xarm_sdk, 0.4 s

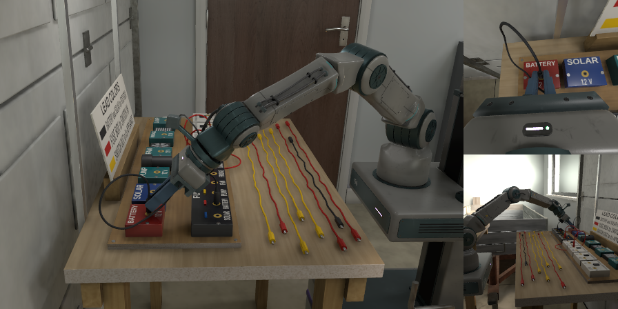R 753 401 846, 71 1 -71, 1 -100 0, 11. Base. Camera 672 1223 1266, -8 -93 -36, -100 7 3
arm.set_servo_cartesian([752.8, 400.6, 846.1, -179.6, -45.1, 0.5])
arm.set_gripper_position(83)
base.move(0.0, 0.0, 0.0)

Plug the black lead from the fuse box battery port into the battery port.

arm.set_servo_cartesian([752.7, 400.4, 833.3, -180.2, -43.8, 0.8])
arm.set_gripper_position(1)
